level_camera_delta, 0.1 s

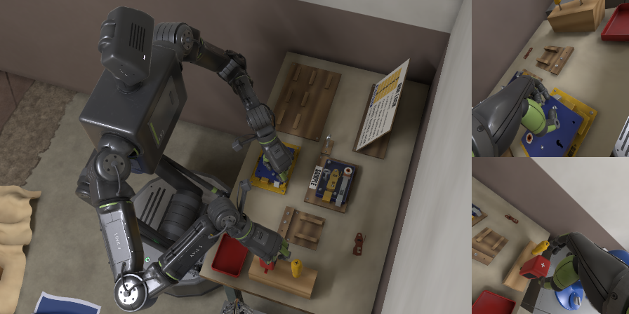R -24 1508 520, -1 100 0, 94 1 -35, 59, tips 15 10 124, 23 84 125, 6 84 125, -10 40 66, -22 39 60. L -1 1710 842, -7 100 1, -64 -5 76, 12, tips 18 -28 106, 18 -66 108, 7 -44 73, -10 -40 63, -22 -40 56. Base. Camera 1755, -6 88 47, 100 7 0

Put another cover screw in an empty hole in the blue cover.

R500500500500500500501t500500500i500500500m500500500r500501500l500500500 L505489474500504499499t500500500i500500500m500500500r500500502l500500502 B500500500
